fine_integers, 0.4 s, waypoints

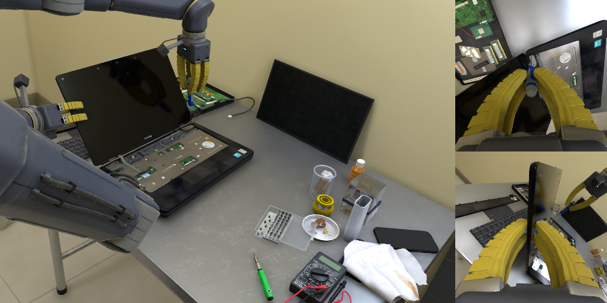R 487 269 899, 89 35 -28, 45 -76 47, 10. L 821 206 905, 5 0 -100, -15 -99 -1, 11. Camera 19 -612 1428, 65 53 -54, 68 -72 11
48718,26891,89940,22107,10617,18253,972,82092,20637,90478,-31259,2432,-746,1112

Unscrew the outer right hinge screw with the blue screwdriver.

48740,26864,89966,22159,10644,18267,738,82084,20678,90041,-28439,13021,-644,1000
